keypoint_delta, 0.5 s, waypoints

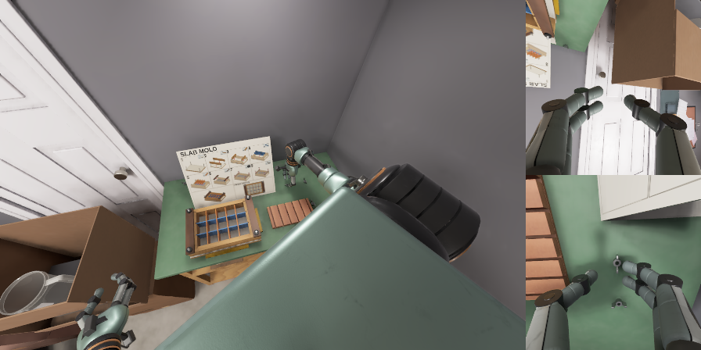R 137 765 536, -1 100 1, -25 -1 97, 34, tips 0 -31 146, 12 21 147, -12 20 147. L -405 545 38, -57 42 70, -77 2 -64, 28, tips 0 23 145, 12 -22 146, -12 -22 146. Base. Camera 1687, 0 80 60, 100 0 0

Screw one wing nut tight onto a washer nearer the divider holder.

R503514507496499515507500487t500512499i500495499m500496499 L499500500504500503497500497t500500500i500500500m500500500 B500500500
